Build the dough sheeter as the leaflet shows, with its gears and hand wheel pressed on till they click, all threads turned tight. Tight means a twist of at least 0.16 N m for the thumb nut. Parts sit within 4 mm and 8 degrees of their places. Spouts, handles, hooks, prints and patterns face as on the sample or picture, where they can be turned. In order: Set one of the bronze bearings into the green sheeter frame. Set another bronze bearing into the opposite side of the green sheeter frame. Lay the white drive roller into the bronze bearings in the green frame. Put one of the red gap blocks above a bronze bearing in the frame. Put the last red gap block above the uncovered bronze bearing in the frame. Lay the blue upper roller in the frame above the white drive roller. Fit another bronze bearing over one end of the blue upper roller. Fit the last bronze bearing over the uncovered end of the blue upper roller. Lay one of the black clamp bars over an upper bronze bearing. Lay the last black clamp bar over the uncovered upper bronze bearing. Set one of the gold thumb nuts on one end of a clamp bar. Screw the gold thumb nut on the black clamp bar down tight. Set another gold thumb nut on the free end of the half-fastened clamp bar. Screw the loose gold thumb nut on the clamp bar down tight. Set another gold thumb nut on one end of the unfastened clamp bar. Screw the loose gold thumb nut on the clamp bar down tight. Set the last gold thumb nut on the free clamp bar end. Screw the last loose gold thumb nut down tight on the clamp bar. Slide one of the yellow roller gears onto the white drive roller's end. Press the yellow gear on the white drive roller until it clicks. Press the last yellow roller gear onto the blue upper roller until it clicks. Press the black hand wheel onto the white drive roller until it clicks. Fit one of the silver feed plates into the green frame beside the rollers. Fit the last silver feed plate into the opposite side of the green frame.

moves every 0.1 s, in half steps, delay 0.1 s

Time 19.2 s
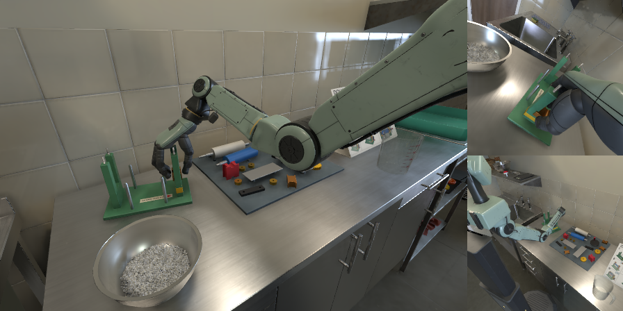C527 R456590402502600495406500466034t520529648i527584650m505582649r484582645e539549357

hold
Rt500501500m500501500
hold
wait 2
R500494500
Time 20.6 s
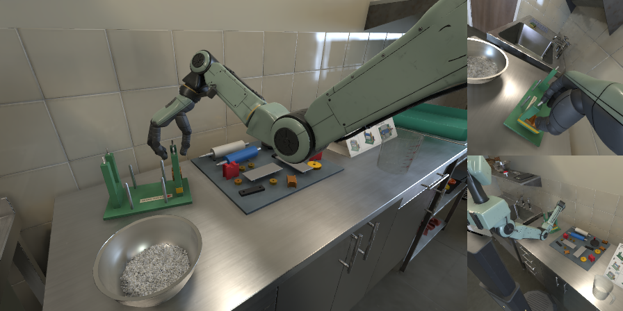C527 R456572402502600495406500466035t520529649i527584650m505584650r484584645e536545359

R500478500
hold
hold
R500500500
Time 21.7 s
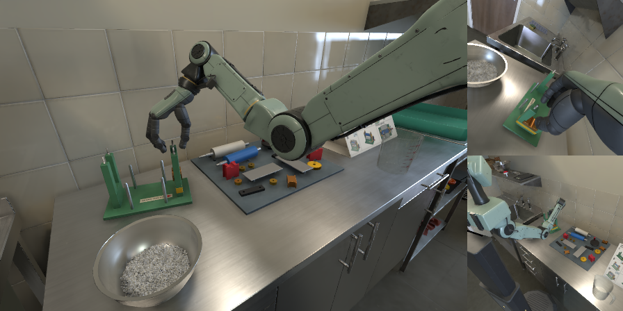C527 R456568402502600495406500466035t520529649i527584650m505584650r484584645e535545361

R500498500e493520507
Re491522509
Re491524509
Re489524510
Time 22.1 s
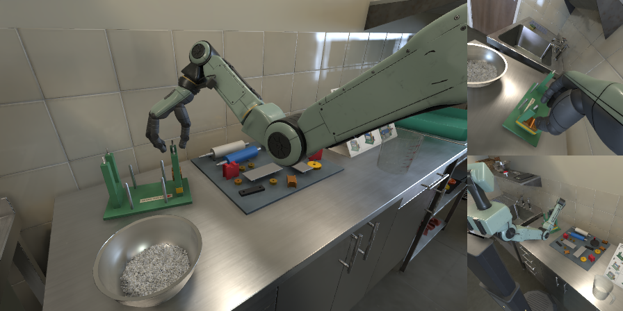C527 R456568402502600495406500466035t520529649i527584650m505584650r484584645e534549363

Re489524510
Re489522510
Re489520510
Re491520509
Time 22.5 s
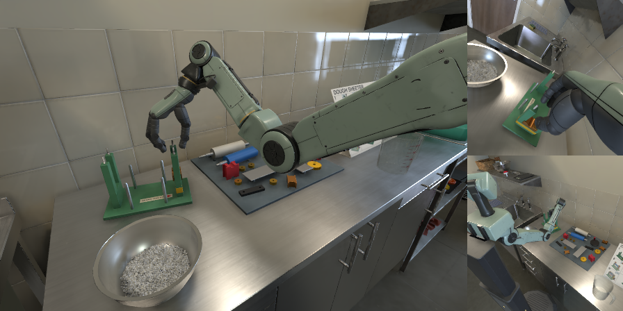C527 R456568402502600495406500466035t520529649i527584650m505584650r484584645e531555365

R500500500e491516507
R500500500e493512507
R500502500e495510505
Re496508503
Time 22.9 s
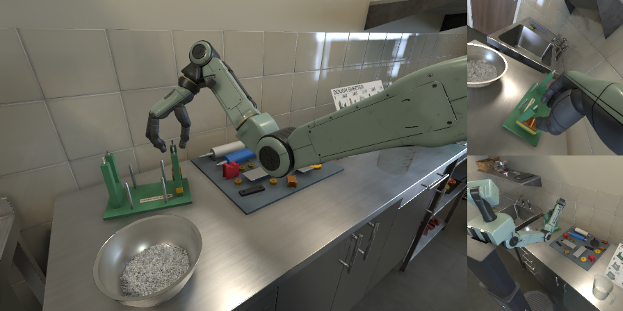C527 R456568402502600495406500466035t520529649i527584650m505584650r484584645e530558367

hold
hold
hold
hold
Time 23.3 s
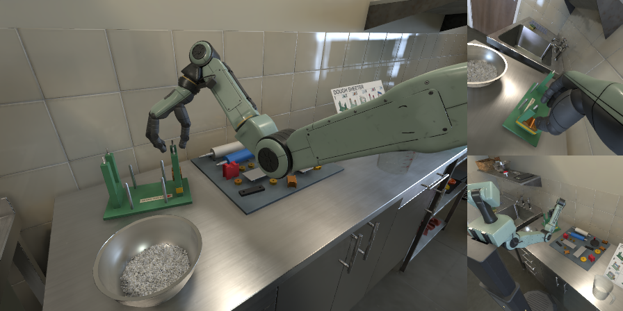C527 R456568402502600495406500466035t520529649i527584650m505584650r484584645e529559367

E492498
E469492
E436484
E404476
E382471
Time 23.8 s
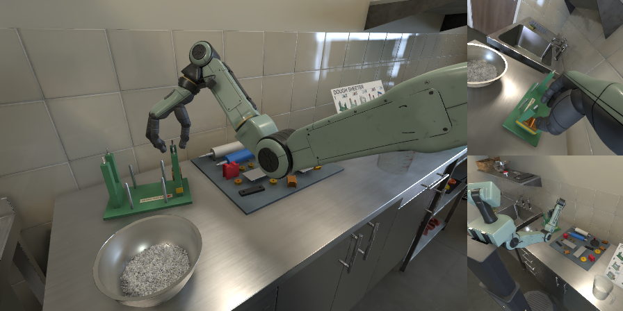C527 R456568402502600495406500466035t520529649i527584650m505584650r484584645e529559367

E376469
E386472
E412478
E447487
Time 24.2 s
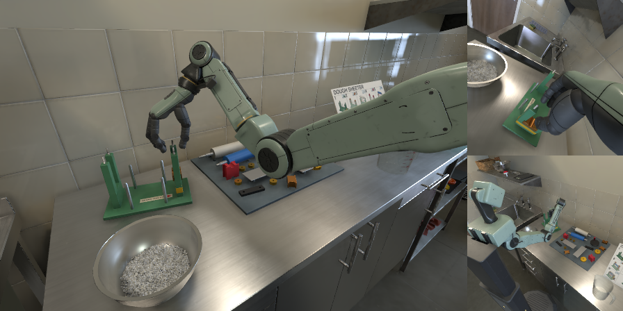C527 R456568402502600495406500466035t520529649i527584650m505584650r484584645e529559367

hold
hold
hold
hold
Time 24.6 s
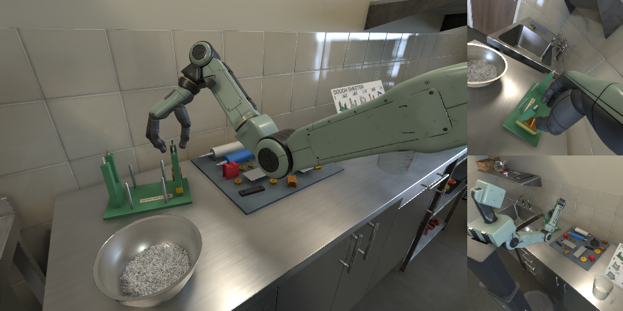C527 R456568402502600495406500466035t520529649i527584650m505584650r484584645e529559367

hold
hold
R506492499499502504500t500498500i500502499m500502500r500502500
R513480499498504510500t500494500i500505499m500505500r500506500
R526464501496506517500t500491500i500509500m500509500r500509500
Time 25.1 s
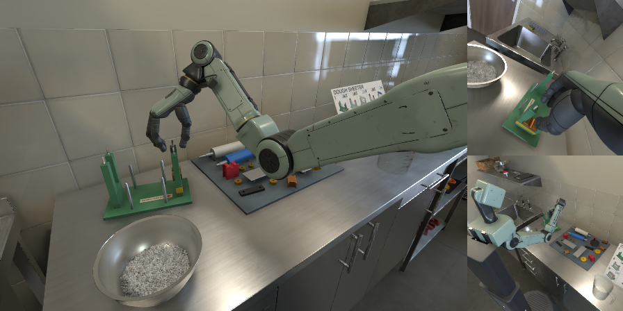C527 R457567402499600494406498467037t520528649i527584650m505585650r484585645e530560367

R539452503494508523500t500489500i500510500m500511500r500510500
R560440508491514530500t500489500i500511500m500511500r500511500
R579436516491520533500t500489500i500511500m500511500r500511500
R588450538493526527500t500490500i500510500m500509500r500510500
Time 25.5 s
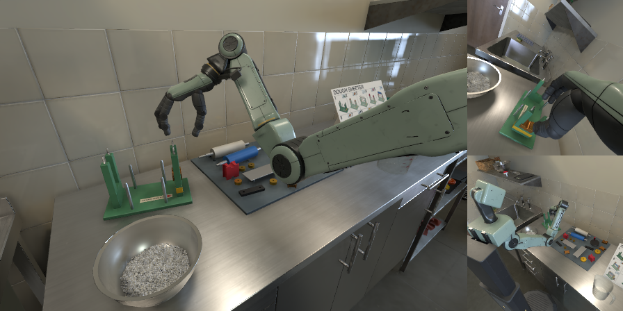C527 R466555403479597491405478476062t520516649i527597650m505597650r484598645e539565369

R586472563495532518500i500506500r500506500
R573500583497536508500
R558522595500536497500
R550534599501534491500
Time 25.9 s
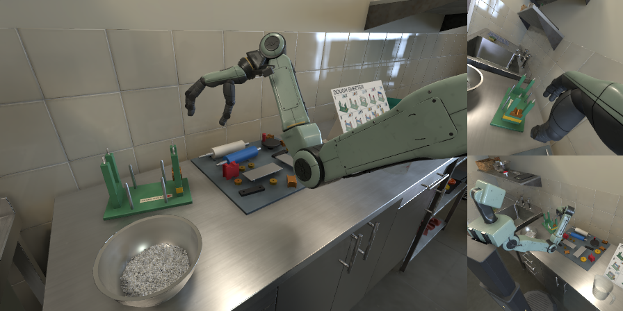C527 R483550418466594496406466501078t519508649i527605650m505605650r484605646e554571372

R550540599504534488500
R558542595503532485500
R562542590503532485500
R567542586505530486500
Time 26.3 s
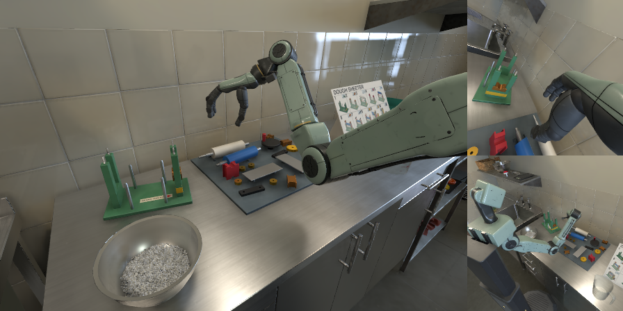C527 R496559439475597504406475524078t519508649i527605650m505605650r484605646e560571375

R571542584506530485500
R577542578504530483500
R580542574504528483500
R583542570504526483500
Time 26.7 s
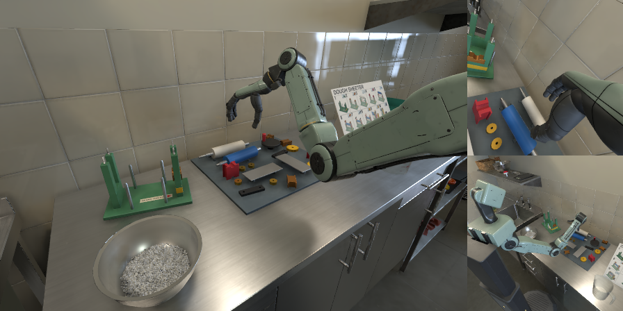C527 R512568457487599510412484544078t520508649i527605650m505605650r484605646e566570377

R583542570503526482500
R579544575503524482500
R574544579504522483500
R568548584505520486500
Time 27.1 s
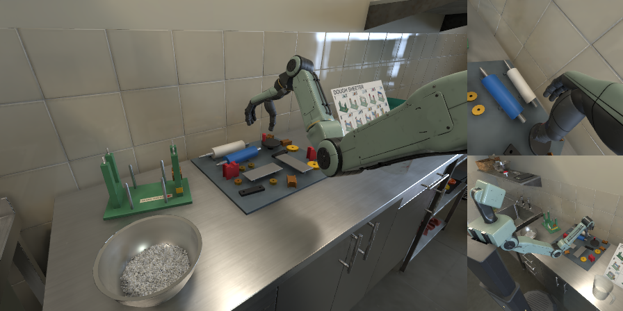C527 R531578473501599513420493559078t520508649i527605650m505605650r484605646e571569380

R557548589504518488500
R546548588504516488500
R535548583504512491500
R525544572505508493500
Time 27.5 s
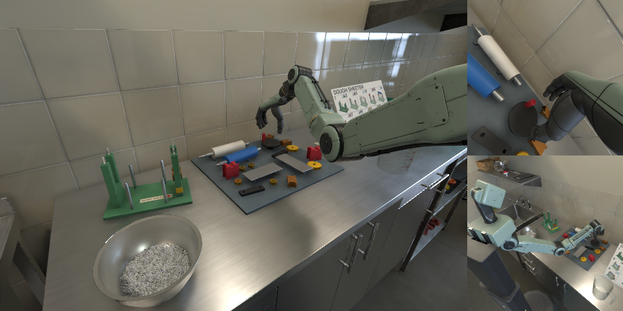C527 R543588492511599513428499569078t520507649i527605650m505605650r484606646e573561386

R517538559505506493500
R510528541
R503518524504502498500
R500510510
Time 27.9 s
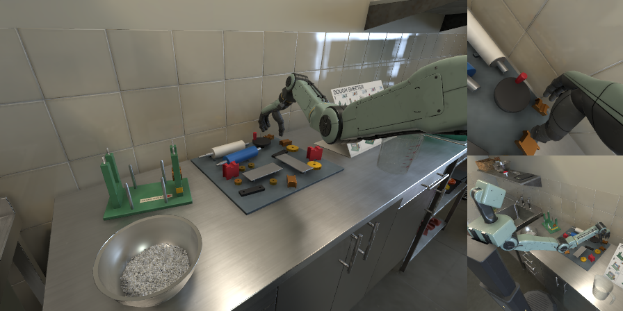C527 R547596504514598513430500572078t520507649i527605650m505605650r484606646e574551393

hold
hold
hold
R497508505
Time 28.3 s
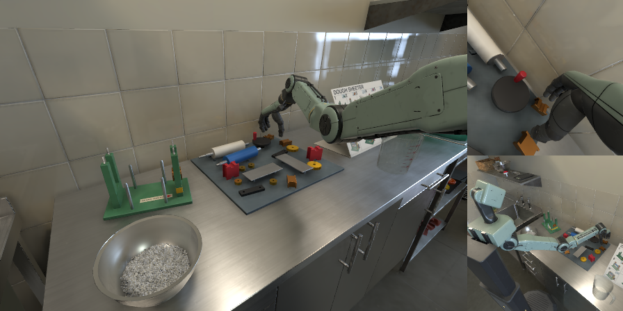C527 R547597504515598514431500572078t520507649i527605650m505605650r484606646e574551393

R493518510
R493528510
R494534508
R497528505
